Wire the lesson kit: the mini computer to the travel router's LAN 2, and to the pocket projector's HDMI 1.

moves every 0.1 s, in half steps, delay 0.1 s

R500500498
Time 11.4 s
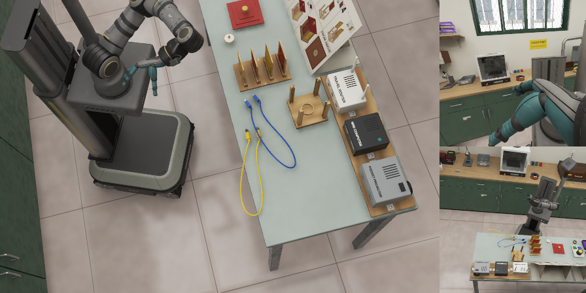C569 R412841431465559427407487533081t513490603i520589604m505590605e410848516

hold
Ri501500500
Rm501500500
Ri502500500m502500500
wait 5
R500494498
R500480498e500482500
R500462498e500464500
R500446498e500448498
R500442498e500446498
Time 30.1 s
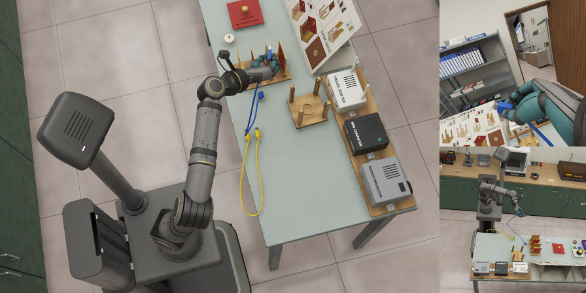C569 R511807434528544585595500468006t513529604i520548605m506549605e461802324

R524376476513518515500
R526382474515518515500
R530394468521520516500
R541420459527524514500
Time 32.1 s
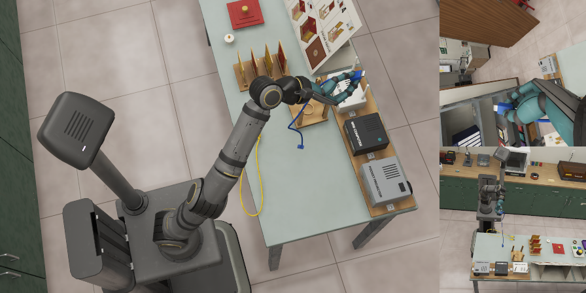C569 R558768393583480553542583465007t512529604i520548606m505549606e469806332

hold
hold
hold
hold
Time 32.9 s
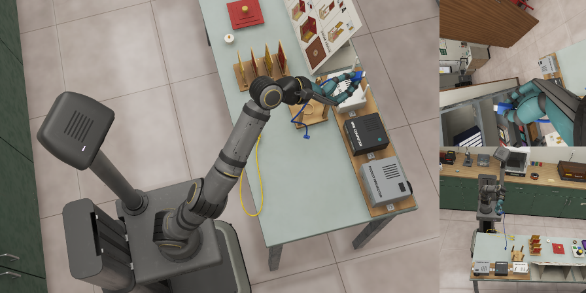C569 R558768393583480552542584465007t512529604i520548606m505549606e469806332

hold
hold
hold
hold
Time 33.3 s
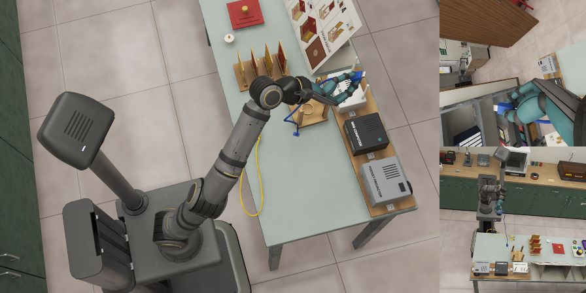C569 R558768393583480552542584465007t512529604i520548606m505549606e469806332

hold
hold
hold
hold
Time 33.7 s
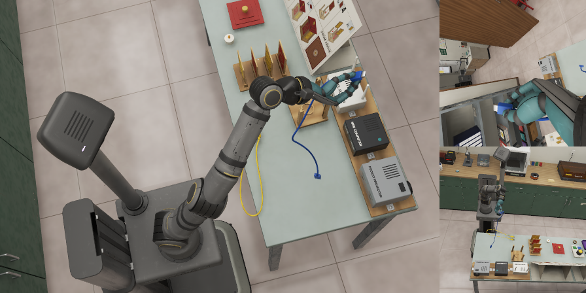C569 R558768393583480552542584465007t512529604i520548606m505549606e469806332

hold
hold
hold
hold
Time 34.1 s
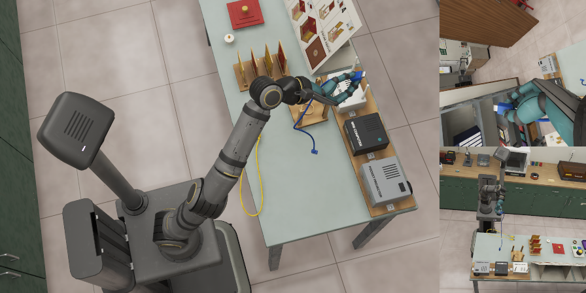C569 R558768393583480552542584465007t512529604i520548606m505549606e469806332

hold
hold
hold
Rt503510497i499495498
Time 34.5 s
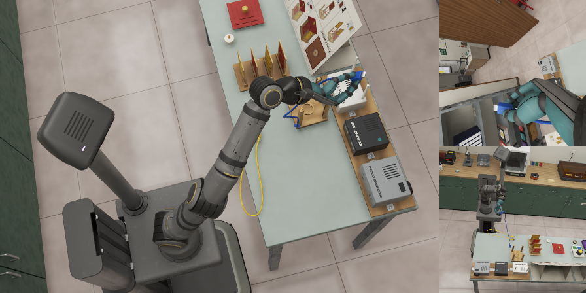C569 R558768393583480552542584465007t512529604i520548606m505549606e469806332

hold
hold
hold
hold
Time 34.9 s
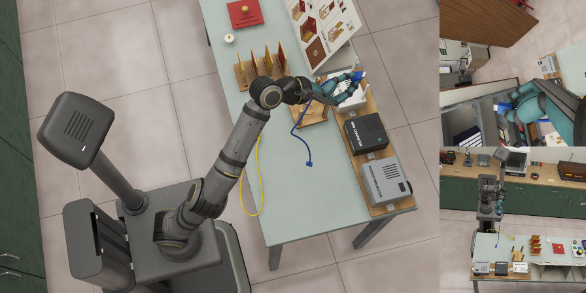C569 R558768393583480552542584465007t513529604i520548605m505549606e469806332

hold
hold
hold
hold
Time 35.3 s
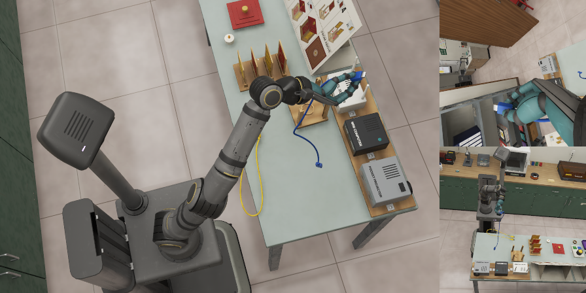C569 R558768393583480552542584465007t513529604i520548605m505549606e469806332

hold
hold
hold
hold
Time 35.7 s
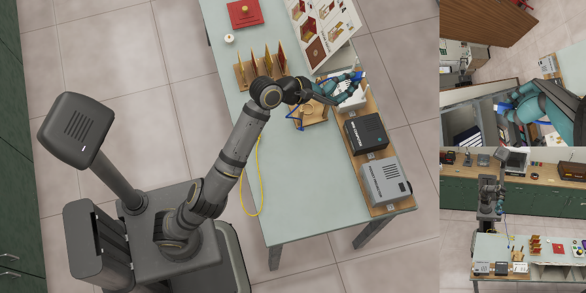C569 R558768393583480552542584465007t513529604i520548605m505549606e469806332

hold
hold
hold
hold
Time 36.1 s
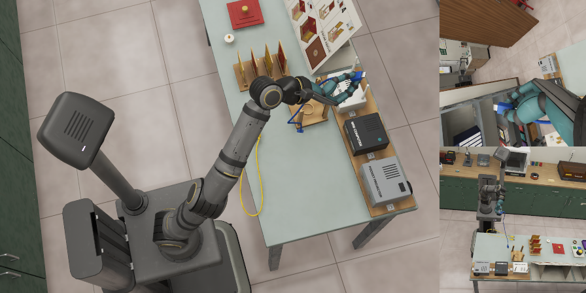C569 R558768393583480552542584465007t513529604i520548605m505549606e469806332

hold
hold
Rt501510497
hold
